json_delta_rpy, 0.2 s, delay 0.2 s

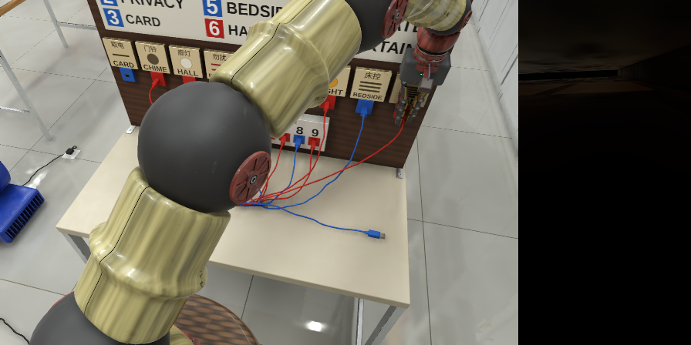R 728 -409 230, 12 -1 -99, -7 -100 0, 12. Camera -42 -174 820, 66 12 -74, 17 -99 -1

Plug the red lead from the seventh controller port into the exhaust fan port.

{"arm": {"position": {"x": -5.4, "y": 0.6, "z": 5.0}, "rotation": {"roll": -0.1, "pitch": 0.0, "yaw": 0.0}, "grip": 0.20}}
